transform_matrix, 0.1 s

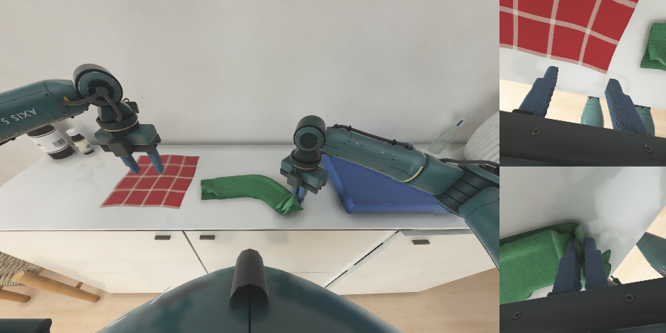R 409 -143 40, -7 -7 -100, -74 -67 10, 7. L 433 273 133, 1 0 -100, 0 -100 0, 55. Base. Head 0 43. Camera 112 0 440, 73 0 -68, 0 -100 0
right matrix: 0.671 -0.739 -0.068 0.409 -0.742 -0.667 -0.067 -0.143 0.004 0.095 -0.995 0.040; gripper: 0.007
left matrix: 1.000 -0.004 0.008 0.433 -0.004 -1.000 0.001 0.273 0.008 -0.001 -1.000 0.133; gripper: 0.055
base: 0.000 0.000 0.000
head: 0.000 0.750

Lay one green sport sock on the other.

right matrix: 0.671 -0.735 -0.103 0.423 -0.742 -0.664 -0.093 -0.130 0.000 0.138 -0.990 0.053
left matrix: 1.000 -0.004 0.007 0.433 -0.004 -1.000 0.001 0.273 0.007 -0.001 -1.000 0.133
